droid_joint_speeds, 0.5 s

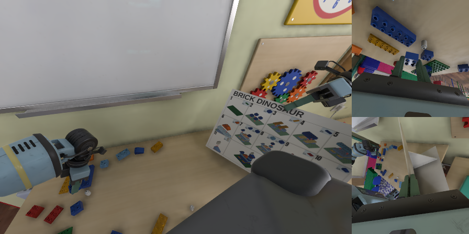R joints 145 117 -90 101 -54 98 -15, 288 -553 320, 43 59 -68, 32 -81 -49, 3. L joints 109 23 -106 81 -100 102 -15, 518 227 65, -14 50 -85, -96 -27 0, 30. Torso joints 426. Base. Camera 178 -40 564, 67 -36 -65, -47 -88 0

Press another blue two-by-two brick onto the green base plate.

[0.00, 0.00, 0.00, 0.00, 0.00, 0.00, 0.00, 1.00, 0.03, 0.11, -0.04, -0.01, 0.35, 0.01, 0.57, 1.00, 0.000, 0.000, 0.000, 0.000]
